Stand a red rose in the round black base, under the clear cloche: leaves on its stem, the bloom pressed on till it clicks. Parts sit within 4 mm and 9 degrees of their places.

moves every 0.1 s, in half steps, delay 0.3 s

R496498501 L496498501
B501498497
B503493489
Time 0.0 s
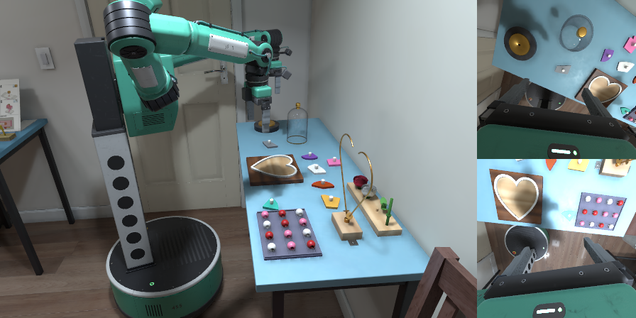C526 R514596495500600500535500406110e443516439 L533602616499600501535501407110e474560686

B506485478
B509477467
B511470458
R500500496 B514463448
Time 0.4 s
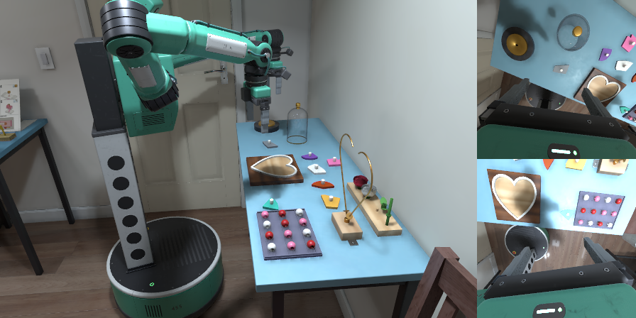C526 R513596491500600500533500406110e442516437 L535602612499600500533500406110e476560684

B515457440
B517453433
B518449427
B519446422
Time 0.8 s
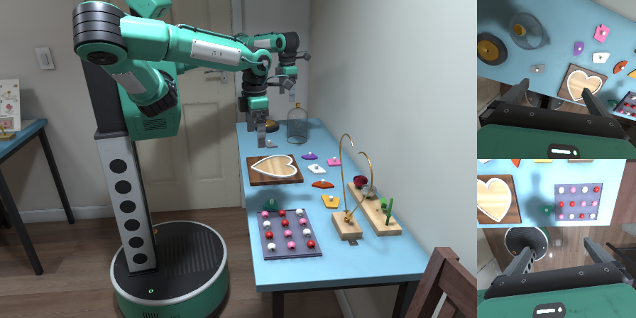C526 R510596464500600500520500402110e433516422 L548602581499600500520501402110e497560663

B519443419
B519442418
B519443419
B518446423
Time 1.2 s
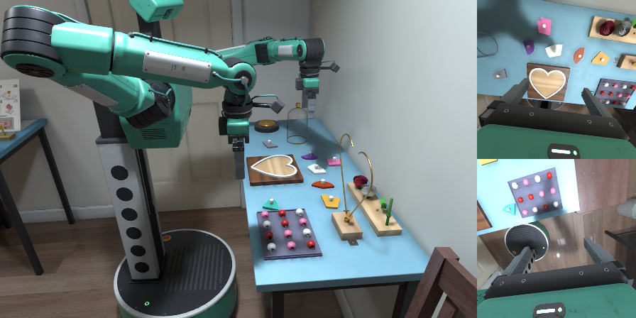C526 R498596422500600500498500400110e414516399 L560602528499600501499501400110e527560621

B518447425
B517451431
B515457438
B514462446
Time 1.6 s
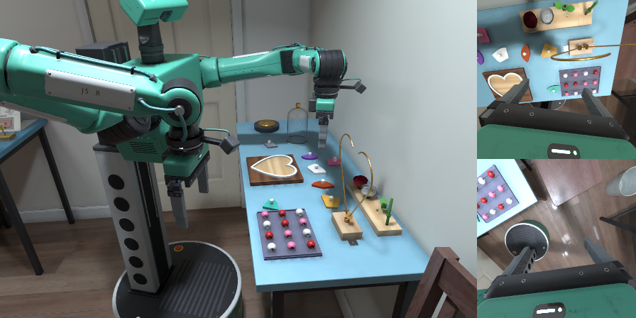C526 R474596381500600500475500403110e387516378 L559602469500600501475501403110e550560567

B512468454
B509476464
B506483475
B504490486
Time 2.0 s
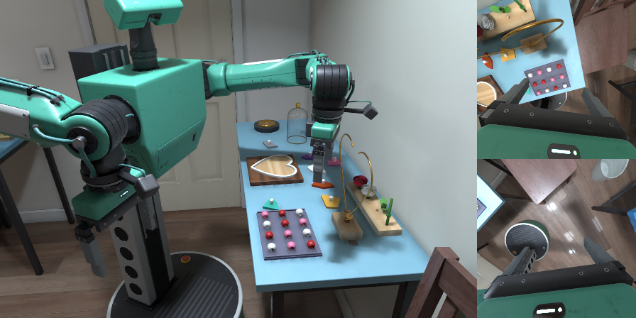C526 R450596354500600500458500409110e362516367 L550602425500600501458501409110e558560521

hold
hold
hold
hold
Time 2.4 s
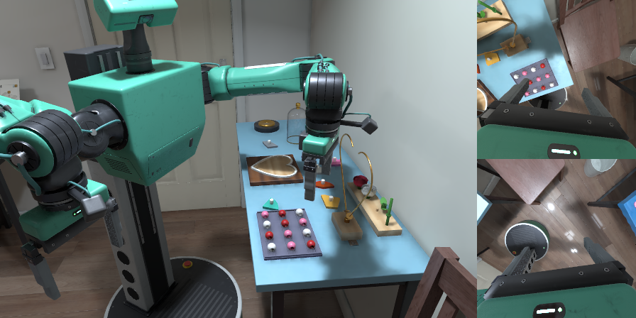C526 R440596346500600500452500412110e352516363 L544602410500600501452501412110e559560502

hold
hold
hold
hold
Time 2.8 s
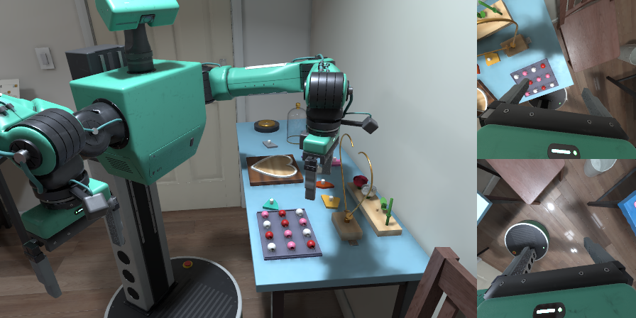C526 R440596346500600500452500412110e352516363 L544602411500600501452501412110e559560501

L505482507500494500460
L513466510499488498460
L529458519499478498460
L545458527499468498460
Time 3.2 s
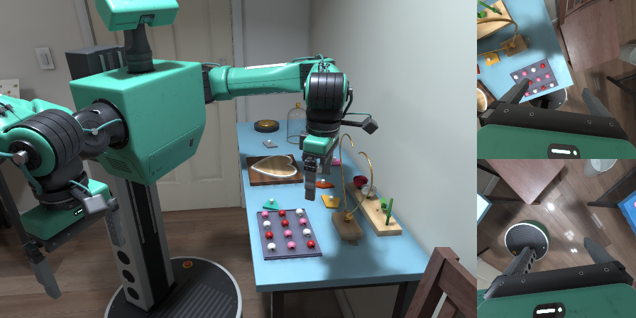C526 R440596346500600500452500412110e352516363 L545602411500600501453501412108e559560501

L557462533499464498475
L559466534499464498500
L562470536499462498500
L561474534499462496500
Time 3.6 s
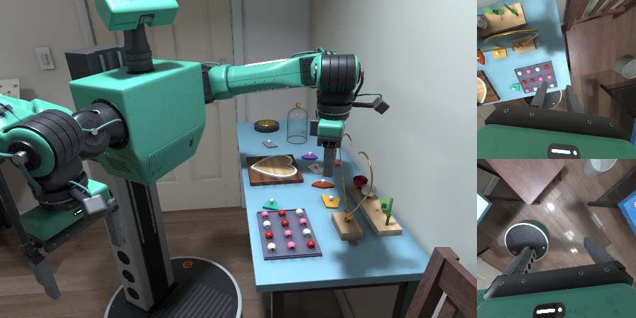C526 R440596346500600500452500412110e352516363 L552593415501600501470501405032e560556505

L564476535499462496500e504482531
L562478536501464497500
L564482537501464497500
L564490537501464497500
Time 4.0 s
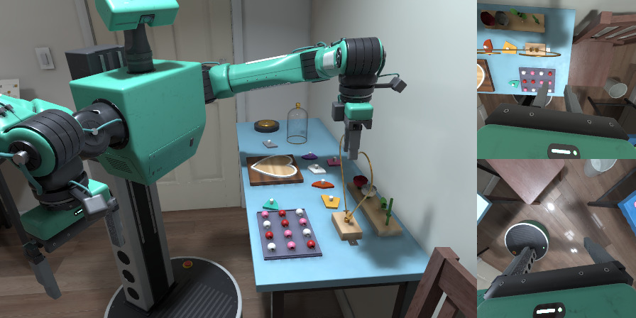C526 R440596346500600500452500412110e352516363 L567587423503600501501501400032e561552513

L564500537500464496500
R499498503 L562510537500462496500
L555528536499462498500
L550542534499462498500
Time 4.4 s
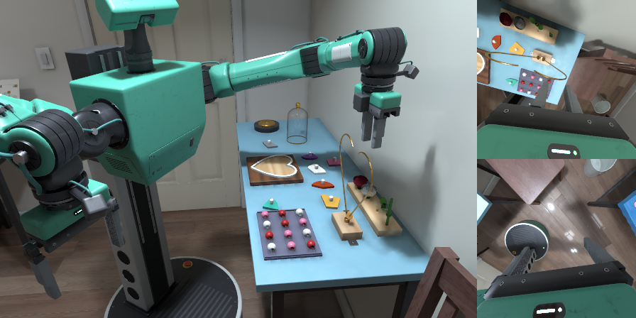C526 R440596346500600500452500412110e352516363 L579585429504600502524501403032e562551517

L542552530501464497500e506518515
L535558527501464497500
L529560525501468497500
L527564524501474497500
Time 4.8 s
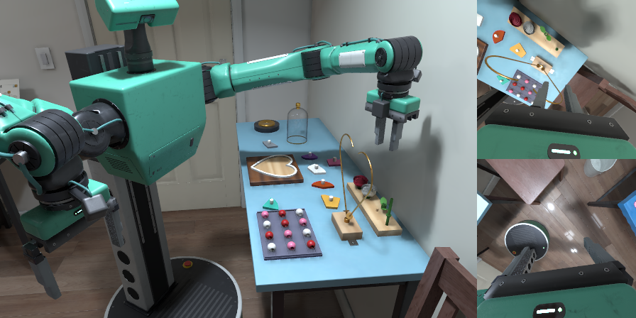C526 R440596346500600500452500412110e352516363 L591592436505600504551501414032e563554522

L527564524502484499500
L524564523500492500500
L522568522
L521568520
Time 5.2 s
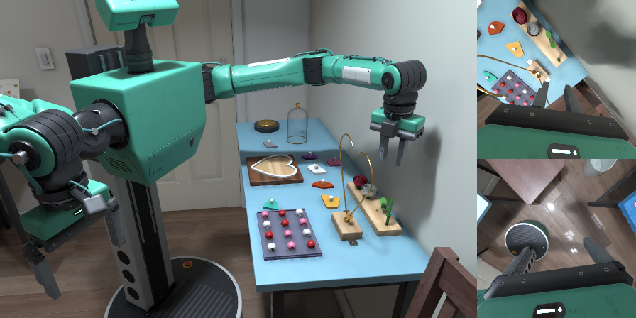C526 R440596346500600500452500412110e351517363 L598605441505600506568501427032e564559525

L520566518e502528506
L517562517
L512550513
L506538509
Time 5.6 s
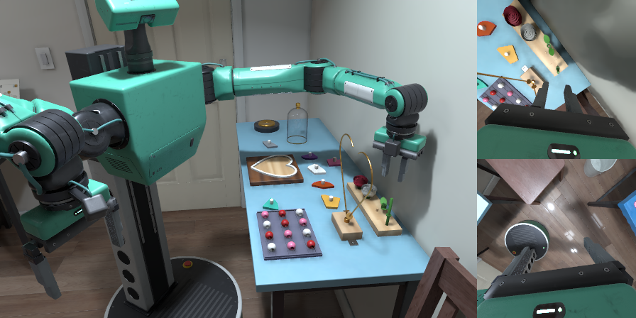C526 R440596346500600500452500412110e351517363 L602620445505600507570501428032e565567528

L501520504
L500512504
L501506504
hold
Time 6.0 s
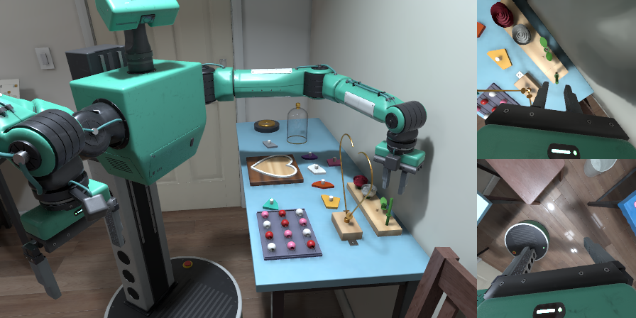C526 R440596346500600500452500412110e351517363 L605631447505600507569501428032e566572529

L499500503
hold
hold
hold
hold
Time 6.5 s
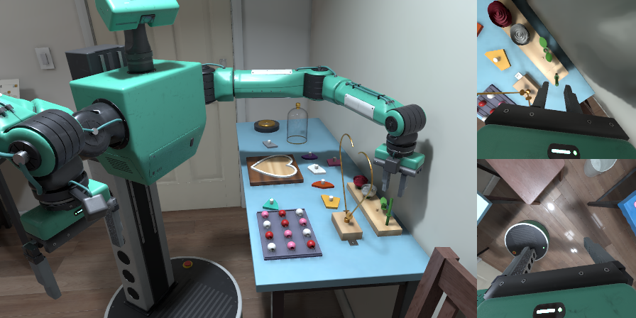C526 R440596346500600500452500412110e351517363 L605632447505600507569501428032e566573529

hold
L499496503
hold
L497496503
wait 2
L501512502
L500528500
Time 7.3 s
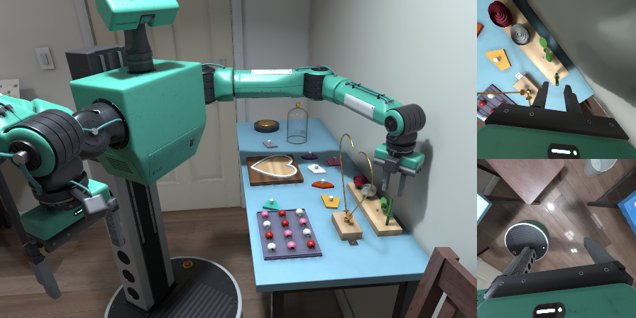C526 R440596346500600500452500412110e351517363 L605632447505600506569501428032e566573530

L500542500
L499546503
L499538503
L498526501e499510492
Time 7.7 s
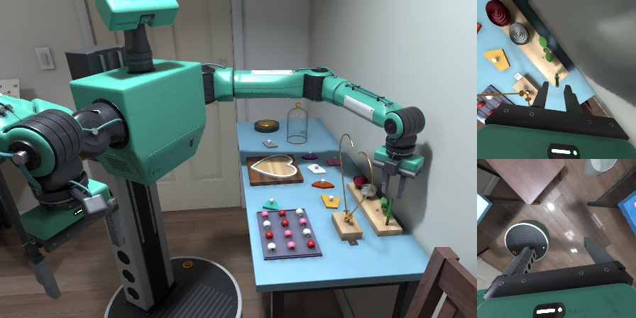C526 R440596346500600500452500412110e351517363 L605634447505600506569501428032e566574529

L498514501e499502496
L499508503
hold
hold
